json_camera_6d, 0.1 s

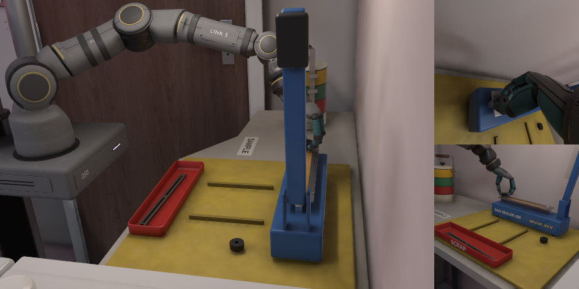R 196 -6 958, 7 92 39, 54 30 -79, 20, tips 18 23 104, 18 55 104, 3 56 104. Base. Camera 491, -7 -92 -39
{"arm": {"position": [0.196, -0.006, 0.958], "rotation": [0.840, -0.264, 0.475, 0.539, 0.295, -0.789], "gripper": 0.020, "thumb": [0.018, 0.023, 0.104], "index": [0.018, 0.055, 0.104], "middle": [0.003, 0.056, 0.104]}, "base": [0.000, 0.000, 0.000]}

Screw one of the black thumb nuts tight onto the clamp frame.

{"arm": {"position": [0.193, -0.004, 0.958], "rotation": [0.427, -0.374, 0.823, 0.902, 0.119, -0.414], "gripper": 0.021, "thumb": [0.017, 0.023, 0.103], "index": [0.018, 0.057, 0.104], "middle": [0.003, 0.059, 0.104]}, "base": [0.000, 0.000, 0.000]}
